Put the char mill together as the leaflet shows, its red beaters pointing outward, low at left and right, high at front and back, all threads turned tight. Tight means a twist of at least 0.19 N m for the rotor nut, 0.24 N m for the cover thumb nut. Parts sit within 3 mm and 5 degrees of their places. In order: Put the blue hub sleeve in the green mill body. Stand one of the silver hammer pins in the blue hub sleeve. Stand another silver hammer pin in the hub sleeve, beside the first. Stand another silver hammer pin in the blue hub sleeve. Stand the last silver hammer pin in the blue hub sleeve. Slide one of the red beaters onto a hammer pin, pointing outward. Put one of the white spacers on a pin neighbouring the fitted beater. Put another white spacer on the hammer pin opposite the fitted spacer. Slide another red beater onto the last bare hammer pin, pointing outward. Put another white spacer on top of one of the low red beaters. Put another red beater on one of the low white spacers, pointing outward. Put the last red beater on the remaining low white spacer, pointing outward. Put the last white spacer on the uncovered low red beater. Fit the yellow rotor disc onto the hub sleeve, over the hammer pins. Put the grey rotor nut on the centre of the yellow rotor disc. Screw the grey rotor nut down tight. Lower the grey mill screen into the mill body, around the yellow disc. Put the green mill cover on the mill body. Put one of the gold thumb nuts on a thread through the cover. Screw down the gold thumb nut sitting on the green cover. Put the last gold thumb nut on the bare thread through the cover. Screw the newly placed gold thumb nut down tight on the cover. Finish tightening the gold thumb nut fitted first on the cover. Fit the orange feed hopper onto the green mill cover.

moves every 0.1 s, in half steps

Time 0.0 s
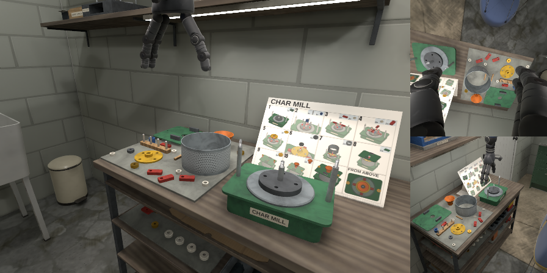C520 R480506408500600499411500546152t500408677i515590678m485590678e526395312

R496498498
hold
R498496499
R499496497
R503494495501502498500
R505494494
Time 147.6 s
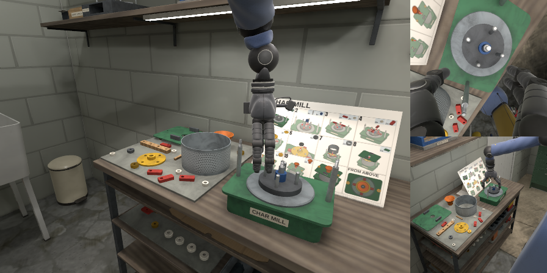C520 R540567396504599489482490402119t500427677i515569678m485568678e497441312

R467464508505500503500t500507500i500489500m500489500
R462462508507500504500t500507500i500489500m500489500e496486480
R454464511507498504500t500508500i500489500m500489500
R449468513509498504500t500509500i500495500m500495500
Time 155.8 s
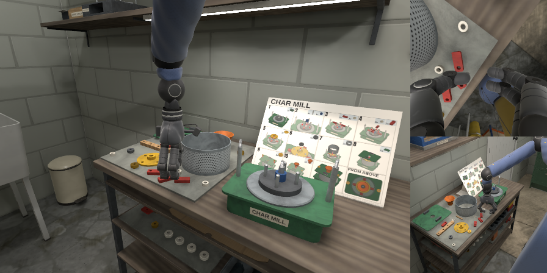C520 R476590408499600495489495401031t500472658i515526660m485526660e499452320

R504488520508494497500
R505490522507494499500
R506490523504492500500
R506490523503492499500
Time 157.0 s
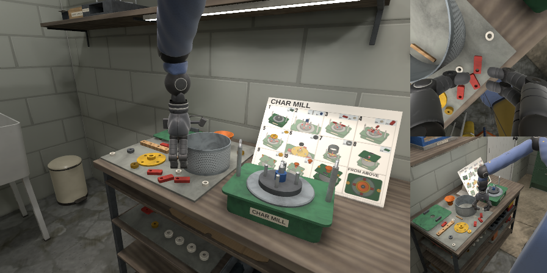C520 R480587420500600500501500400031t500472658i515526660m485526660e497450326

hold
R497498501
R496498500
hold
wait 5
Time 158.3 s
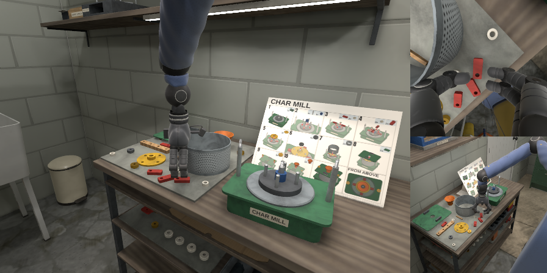C520 R480596420500600500502500400031t500472658i515526660m485526660e498455328

R498536499e502524510
R497530501
R497518501
R498510499
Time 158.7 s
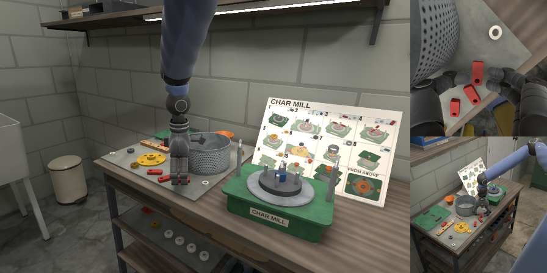C520 R480602420500600500502500400031t500472658i515526660m485526660e498459329

R498504499
hold
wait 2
Rt500504500i500495500m500495500
hold
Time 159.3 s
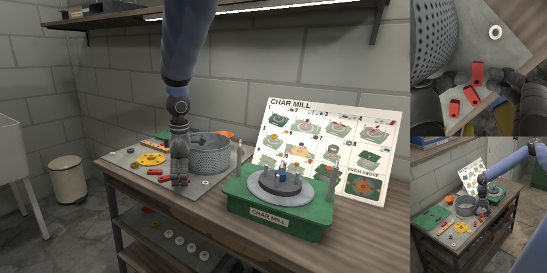C520 R480603420500600500502500400029t500473658i515525660m485525660e498460329

Ri500495500m500495500
Rt500503500i500495500m500495500
Rt500503500i500495500m500495500
Rt500503500i500495500m500495500
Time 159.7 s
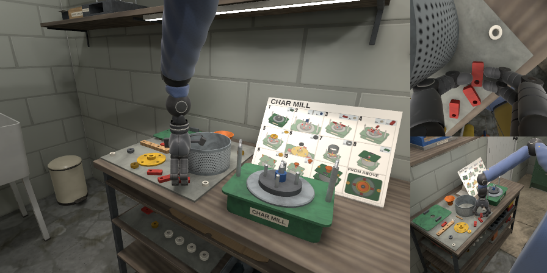C520 R480603420500600500501500400018t500477659i515518660m485518660e498460329

Rt500498500i500495500m500495500
Rt500500499i500499499m500499499
Rt500503498i500498498m500498498
Ri500500499
R496496500t500505499i500499500
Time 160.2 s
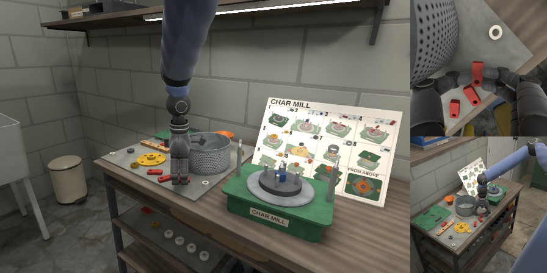C520 R480603420500600500501500400016t500478658i515516660m485516659e498460329

R496492500i500498500m500498500
R497486501t500505498i500497499m500497499
R498476499t500505498i500495498m500496499
R498468499t500506497m500495498
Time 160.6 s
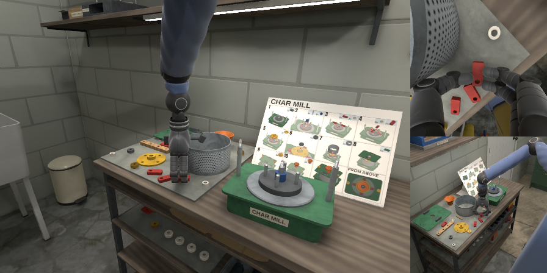C520 R480600420500600500502500400015t500479659i515516660m485516660e498458329

R497458501
R500448500t500507497i500494498m500494498
R505440498
R514434494500502500500e496464482
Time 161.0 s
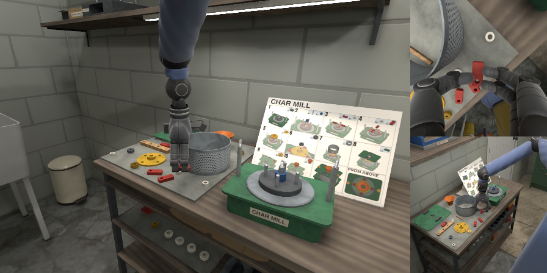C520 R481588420500600500501500400015t500478659i515516661m485516661e498453325

R523428489500504500500e495458473
R535422484500506500500
R545420478497510501500
R556420472497512501500
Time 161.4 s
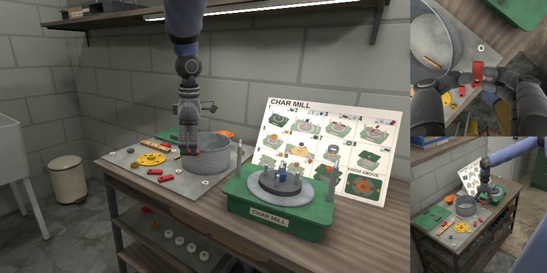C520 R490572415500600500495500400015t500478660i515516661m485516661e497443317

R567420469500512500500
R579424463500514500500e493470452
R587432461498516499500e493472456
R592446459498518499500e495484464
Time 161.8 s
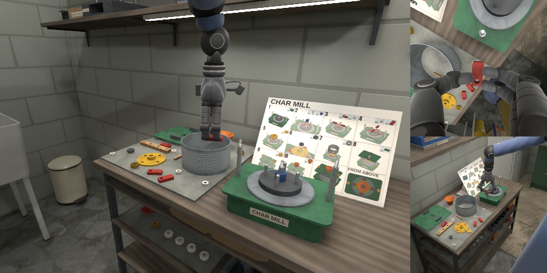C520 R508557407500600501484500401015t500478660i515516661m485516661e496436306

R597460454498518499500e498494468
R599474453498518499500e500502473
R602486452498520499500e503510481
R605502452499520497500e505518489
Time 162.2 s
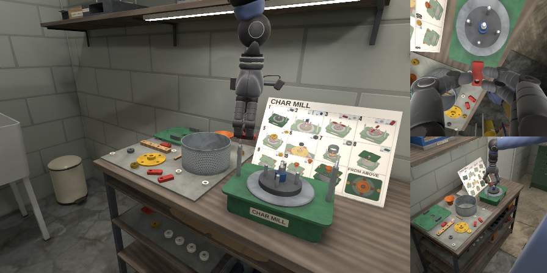C520 R531553397499600500470500405015t500478660i515516661m485516661e495436299

R605518452499520497500e507526495
R599530453499520497500e510534503
R591536456499518497500e510536507
R577536462499514497500e510536512
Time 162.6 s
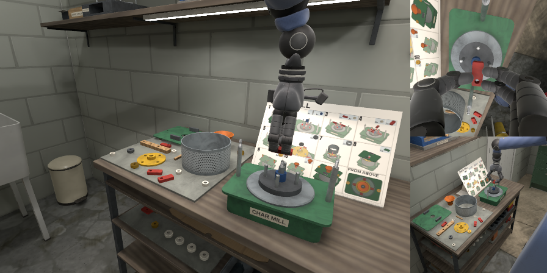C520 R553560387499600500457499410015t500478660i515516661m485516661e497441298

R564536469499512497500e509536513
R550532476500510496500e508530515
R537528480499508497500
R523520489501506498500
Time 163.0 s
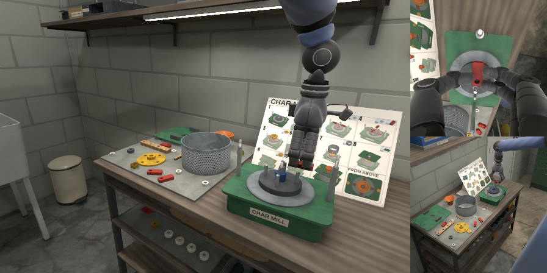C520 R564568382499600500450499413015t500478660i515516661m485516661e498447300

R512516495
R504510497
R498500499499500497500
hold
